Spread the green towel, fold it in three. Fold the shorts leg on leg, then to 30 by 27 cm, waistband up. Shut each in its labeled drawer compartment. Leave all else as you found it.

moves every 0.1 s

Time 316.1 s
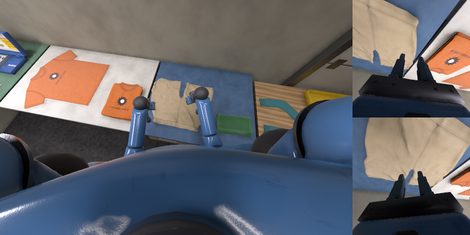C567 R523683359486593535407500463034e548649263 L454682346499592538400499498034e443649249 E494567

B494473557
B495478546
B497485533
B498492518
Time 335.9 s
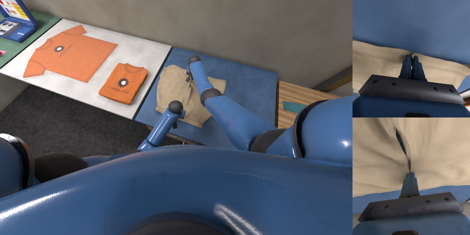C567 R532689418509596528405500532000e540617324 L503691334508597521405500532008e454648257 E494567

R499489497497500501540
R498490496495500502540
R498493494494500502540
R498498495494500502540
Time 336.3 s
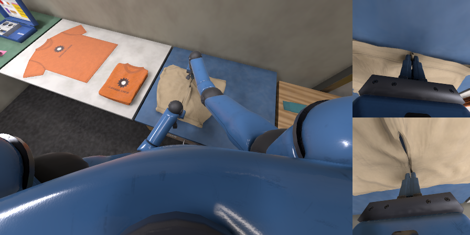C567 R531684416507597522405500532010e540616325 L502691334508597521405500532008e454648257 E494567

R499502496494500502540
R500502498496500501540
R500501499499500500527
hold
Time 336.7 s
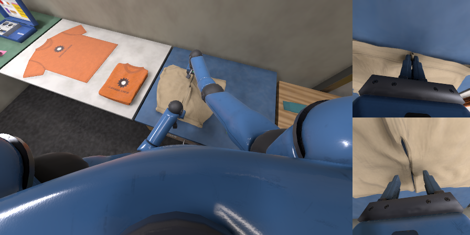C567 R531685414506599516405500532066e540613327 L502691334508597521405500532008e454648257 E494567

R500500500
hold
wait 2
R500503500499500500500
R499505499
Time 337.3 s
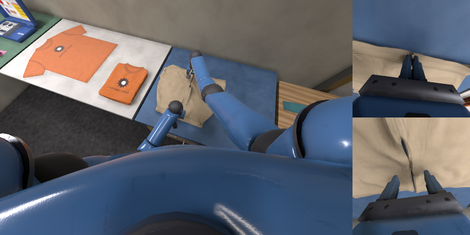C567 R531685414506599516405500531066e540612328 L502691334508597521405500532008e454648257 E494567

R499507499499500501500
R498510498498500501500
R499508499498501501500
R499506499
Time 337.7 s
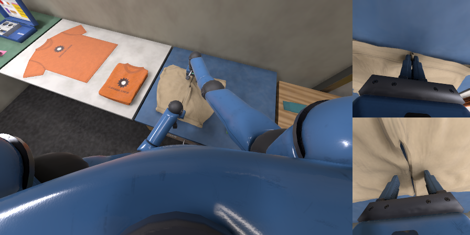C567 R530689414505599513405500532066e539609330 L502691334508597521405500532008e454648257 E494567

hold
hold
hold
hold
R500501500
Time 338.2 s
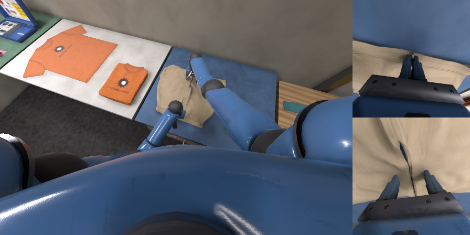C567 R530690413504599513405500532066e539608330 L502691334508597521405500532008e454648257 E494567

R500502501
R500503501
hold
R500502500
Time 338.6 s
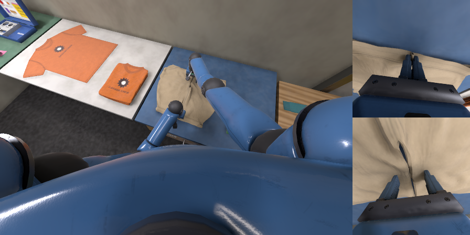C567 R530691414504599513405500532066e539607331 L502691334508597521405500532008e454648257 E494567

hold
R500502501
R500503501
R501503500500500500493
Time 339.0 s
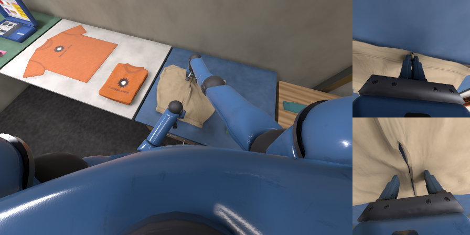C567 R530692414504599513405500532066e539605332 L502691334508597521405500532008e454648257 E494567

R503502500
R504502499500500500490
R504503499500500500490
R504504499500500500490
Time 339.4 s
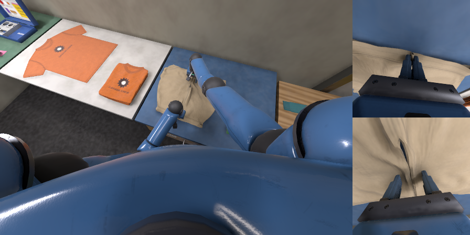C567 R531692414504599514405500532048e540606332 L503691334508597522405500532008e454648257 E494567

R504504498
R504504498499500500495
R504504498
R504505498500500500494
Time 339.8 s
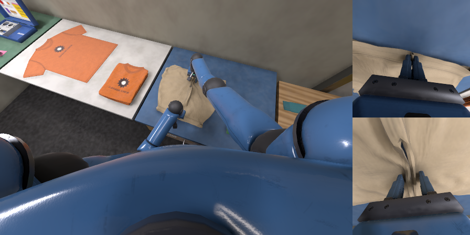C567 R533692413504599513405500532036e541607331 L503691334508597522405500532008e454648257 E494567

R504504498
R504505498500500500493
R504505498
R504505497499500500494
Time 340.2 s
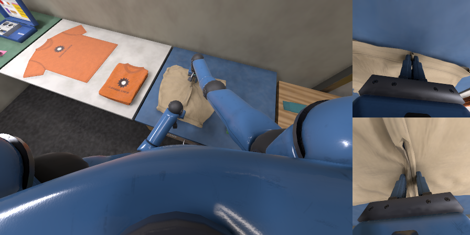C567 R534692413504599514405499532029e541610330 L503691335508597522405500532008e454648257 E494567

R505505497
R505505498500500500493
R505505497
R504505497499500499493
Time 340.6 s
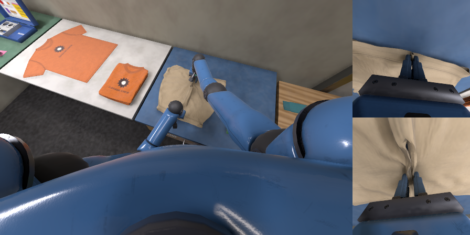C567 R535692413504599514405499532013e542612329 L503691335508597522405500532008e454648257 E494567

R505505498499500499500
R504505498500500500494
R504505497500500500494
R504505498
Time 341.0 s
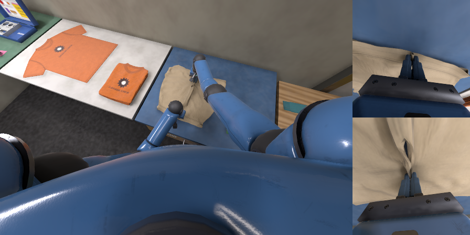C567 R537692412504599514405499532006e543613328 L503691334508597522405500532008e454648257 E494567

hold
hold
R501505499499500500490
hold
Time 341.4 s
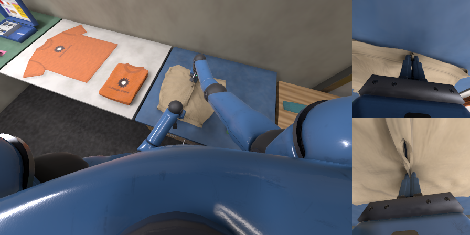C567 R537692412504599513405499532004e543612328 L503691335508597522405500532008e454648257 E494567

hold
R502505498
hold
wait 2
R501504499 L500501500
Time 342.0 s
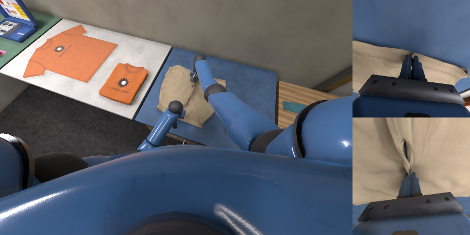C567 R537692412504599513405499532004e543613328 L503691334508597522405500532008e454648257 E494567

R501499499e500495499 L500497500e500494501
R501492499e500488499 L501490501e500487501
R501484499e500483499 L501482500e501481501
R500477499e500482498 L500477499e501479501
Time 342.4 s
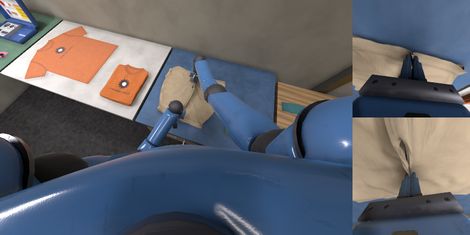C567 R537693411504599513405500532004e543613327 L503691334507597521405500532008e454648256 E494567

R500473499e500483498 L500474499e501479501
R500476499e500482498 L500477500e501480501
R500480500e500481500 L500480500e500480501
R500483501e500480500 L500482500e500481500
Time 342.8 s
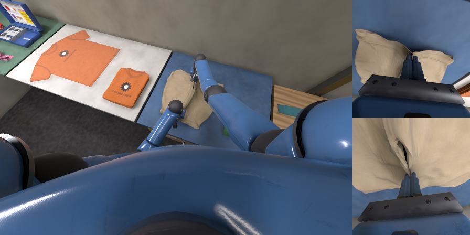C567 R537691411504599513405500532004e543614327 L503690334508597521405500532005e454648257 E494567

R500482500e500481500 L500482500e500481500
R500481500e500481500 L500482499e500480500
R500480499e500481500 L500481499e500480500
R500480499e500481500 L500480499e500480500
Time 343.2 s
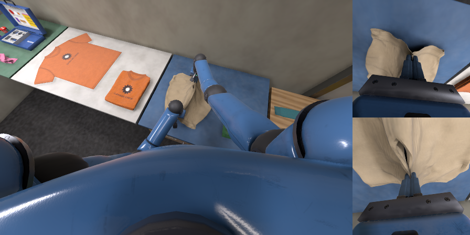C567 R537691411504599513405500532004e543614327 L503690334508597521405500532005e454648257 E494567

R500480500e500480500 L500480500e500480500
R500480500e500481500 L500480500e500480500
R500480500e500481500 L500480500e500480500
R500481500e500481500 L500481499e500480500
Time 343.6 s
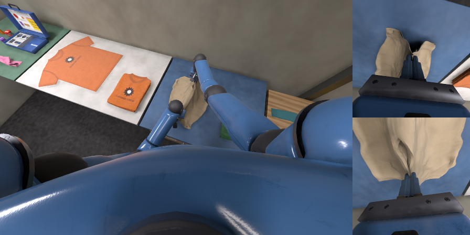C567 R537691411504599513405500532004e543614326 L503690334508597521405500532005e454648257 E494567

R500480500e500481500 L499481499e500481500
R500482500e500480500 L499483499e500481500
R500488499e499479502 L500489500e500482500
Re499487502 L500495500e500489500
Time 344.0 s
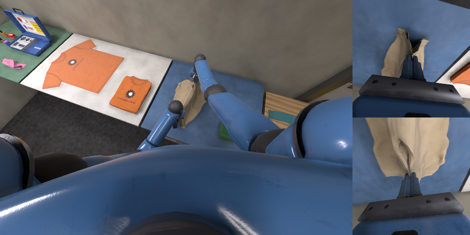C567 R537693411504599513405500532004e543613327 L503692334508597521405500532005e454648257 E494567

hold
hold
hold
hold
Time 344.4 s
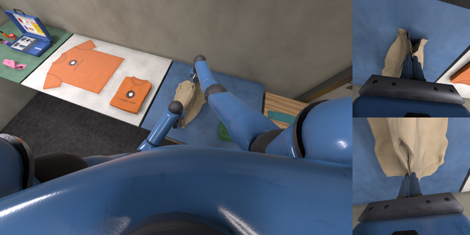C567 R537693411504599513405500532004e543613327 L502692334508597521405500532005e454648256 E494567

hold
hold
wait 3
R500492501501501500500 L500493500500501501500
R500485502501502501500 L500486500500502502500
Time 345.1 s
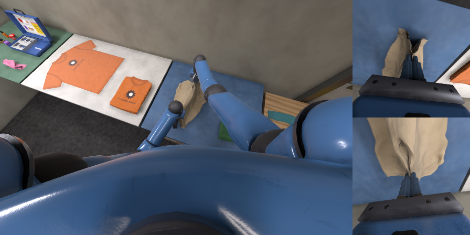C567 R537692411504599513405500533004e543614326 L502691334507597521406500533005e454648257 E494567

R500479502501503502500 L499480501501504502500
R501474502501505503500 L498476503501505502500
R501472503501505503500 L497474505501505503500
R501474503501505503500 L496475506501504504500
